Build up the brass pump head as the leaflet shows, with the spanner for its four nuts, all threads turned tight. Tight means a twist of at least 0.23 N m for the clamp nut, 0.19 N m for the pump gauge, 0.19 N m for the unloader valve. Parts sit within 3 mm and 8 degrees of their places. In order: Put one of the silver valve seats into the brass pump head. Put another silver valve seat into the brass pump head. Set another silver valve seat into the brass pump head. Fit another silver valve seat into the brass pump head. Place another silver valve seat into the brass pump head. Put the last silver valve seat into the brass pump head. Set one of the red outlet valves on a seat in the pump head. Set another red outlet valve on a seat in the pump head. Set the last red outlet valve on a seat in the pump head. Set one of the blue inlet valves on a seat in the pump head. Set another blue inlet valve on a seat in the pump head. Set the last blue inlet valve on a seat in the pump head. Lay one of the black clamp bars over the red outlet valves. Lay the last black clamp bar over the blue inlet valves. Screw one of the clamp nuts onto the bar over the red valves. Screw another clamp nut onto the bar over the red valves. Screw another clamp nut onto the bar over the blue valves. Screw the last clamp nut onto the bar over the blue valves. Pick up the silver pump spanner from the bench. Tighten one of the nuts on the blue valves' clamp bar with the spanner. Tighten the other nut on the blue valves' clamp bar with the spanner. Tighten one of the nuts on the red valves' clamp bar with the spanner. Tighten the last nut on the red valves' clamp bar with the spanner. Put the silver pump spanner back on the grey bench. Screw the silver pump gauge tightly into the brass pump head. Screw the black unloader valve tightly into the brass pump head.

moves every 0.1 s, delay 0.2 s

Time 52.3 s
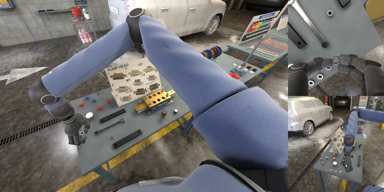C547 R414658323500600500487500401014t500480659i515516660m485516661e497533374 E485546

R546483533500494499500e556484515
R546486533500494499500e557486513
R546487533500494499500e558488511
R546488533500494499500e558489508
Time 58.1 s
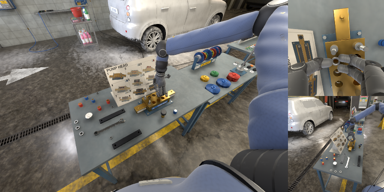C547 R529657408500600500536500407014t500479659i515515660m485515660e619525370 E485546

Rt500496500i500504500m500504500
Rt500495500i500505500m500505500
Rt500498500i500505500m500506500
Ri500504500
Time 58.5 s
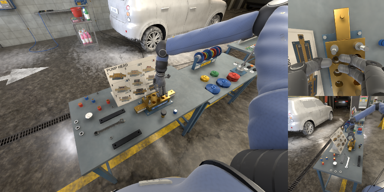C547 R529657408500600500536500407018t500477659i515517660m485517660e619525370 E485546

Rt500501500
hold
hold
hold
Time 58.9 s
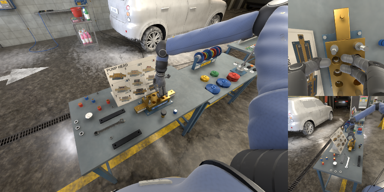C547 R529657408500600500536500407025t500475659i515523660m485523660e619525370 E485546

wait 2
R499491499
R499483498
R494475496
R487472492500501500500e495486499
R475474486500502500500e487485503
R464479479500503500500t500497500i500504500m500503500
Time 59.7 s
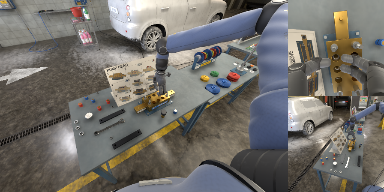C547 R528652408500600500536500407025t500475659i515523660m485523660e619523369 E485546

R456485474499503500500t500495500i500506500m500506500
R451491471499503500500
R450496470500504500500e460497515
R450498470500504500500e457498515
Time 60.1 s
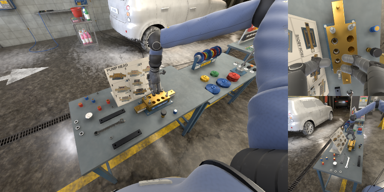C547 R515643401500600500533500405029t500473659i515525660m485525660e611517372 E485546

R450500470500504500500e457500514
R450502470500504500500t500499499e456504514
R450504470500503500500e455506513
R449505470499503501500e455508512
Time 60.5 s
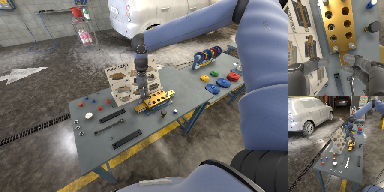C547 R494642388500600501527500404035t500471659i515529661m485529661e593515378 E485546

R450506470499504501500e453508510
R450507470500504501500
R450507470500503500500
R450507471500503500500
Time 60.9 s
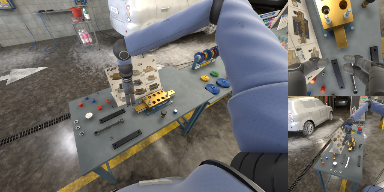C547 R474645377500600500522500402036t500470658i515529661m485529661e572517383 E485546

R450507471500504501500e449510502
R451508471500504501500e450510500
R451508470500504501500e449512498
R450508470500503500500e447513496
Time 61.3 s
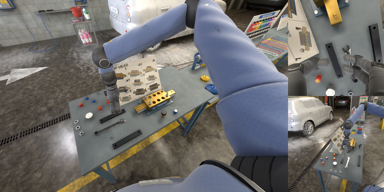C547 R453649365501600500517500401036t500470658i515529661m485529661e550521385 E485546

R450507471500503500500e448513494
R450508471500504501500e450513492
R451508470500504501500
R451508470501504501500
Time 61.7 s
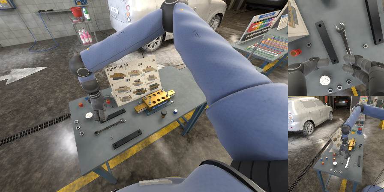C547 R433652353501600500512500401036t500470658i515529661m485529661e527525383 E485546

R451507471501503500500
R452508472500503500500
R458507475500503501500e459511484
R465505479500503501500
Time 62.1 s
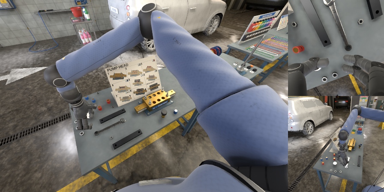C547 R413656341501600500506500400036t500470658i515529661m485529661e505530377 E485546

R475503485
R484502489500501501500
R493500494
R498499498
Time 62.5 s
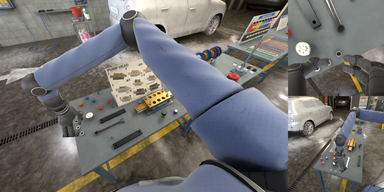C547 R398659333501600500502500400036t500470658i515529661m485529661e491534371 E485546

hold
hold
hold
hold
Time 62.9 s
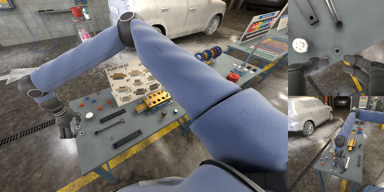C547 R396659332500600500502500400036t500470658i515529661m485529661e489535370 E485546

hold
R501500499
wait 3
R504505500
R508512500
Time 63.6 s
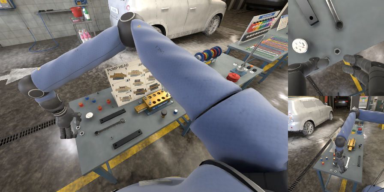C547 R396659332500600500502500400036t500470658i515529661m485529661e489535371 E485546

R510519499
R509522499
R506523499
R503520499
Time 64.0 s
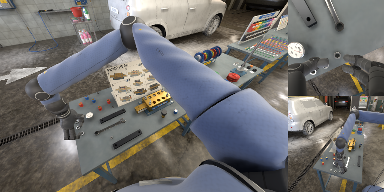C547 R399665332500600500502500400036t500470658i515529661m485529661e491538372 E485546

R501514499
R500510499501500500500
R500505499e498500499
Re498498499
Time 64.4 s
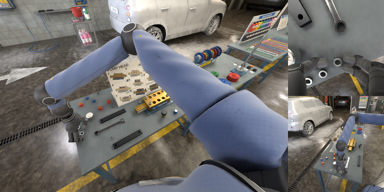C547 R401673332500600500502500400036t500470658i515529661m485529661e491544372 E485546

hold
R500501499
hold
hold
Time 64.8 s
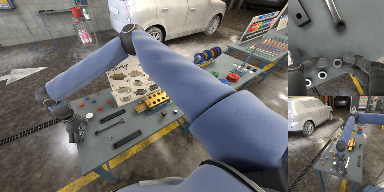C547 R400674332500600500502500400035t500470658i515528659m485528659e490544372 E485546

R499497499
R498494499t500504501i500497501m500497501
R498494499t500505500i500495500m500495500
Rt500505500
Rt500504500i500495500m500495500
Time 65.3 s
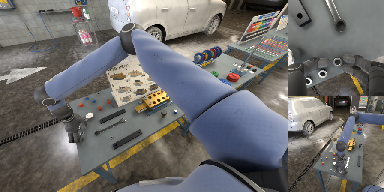C547 R400673332500600500502500400033t500472659i515527660m485527660e490544372 E485546

Ri500495500m500495500
Rt500502500i500495500m500495500
Rt500503500i500495500m500495500
Rt500503500i500495500m500495500
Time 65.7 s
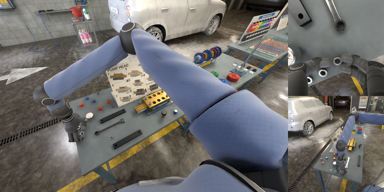C547 R400673332500600500502500400022t500476659i515521660m485521660e490543372 E485546

Rt500504500i500495500m500495500
Rt500504500i500495500m500495500
Rt500499500i500499500m500495500
Rm500494499
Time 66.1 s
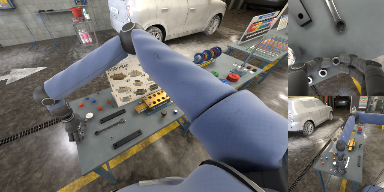C547 R400673332500600500502500400015t500479659i515516660m485516660e490543372 E485546

Ri500500499m500494499
Rm500494499
Rt500502499i500499499m500499499
Rt500506498i500496498m500498498
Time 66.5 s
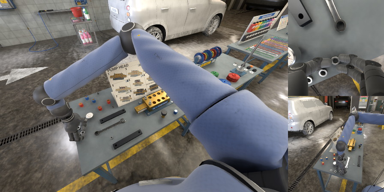C547 R400673332500600500502500400014t500478659i515516660m485512661e490543372 E485546

Rt500509496i500493497m500496497
hold
hold
hold
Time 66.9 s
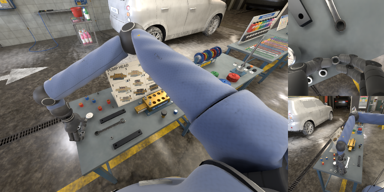C547 R400673332500600500502500400013t500479659i515516661m485511660e490543372 E485546

R500494499
R500490499
R500487499
R500486499
R500485499
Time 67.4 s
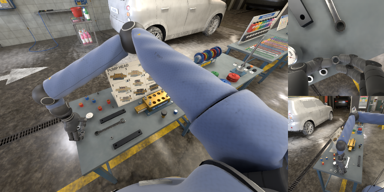C547 R400671332500600500502500400012t500479659i515517661m485510660e490542372 E485546

R501485499
R507485502500499500500
R515485505500498500500
R527484511500497500500
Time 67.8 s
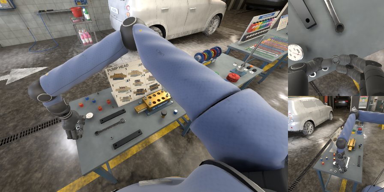C547 R400665332500600500502500400012t500479659i515517661m485510660e491538372 E485546

R537483515500496499500
R545482519500494499500t500508496i500491495e544483515
R549483520499494500500e551482515
R550483522499494500500t500509495i500490495
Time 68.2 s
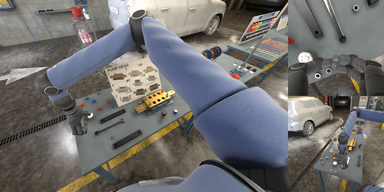C547 R410659336500600501506501400012t500479659i515517661m485510660e502533376 E485546

R551484522500494499500t500510494i500489494m500495497
R550485521500493499500
R550485521500493499500e555485507
R550484521500494499500e555484504
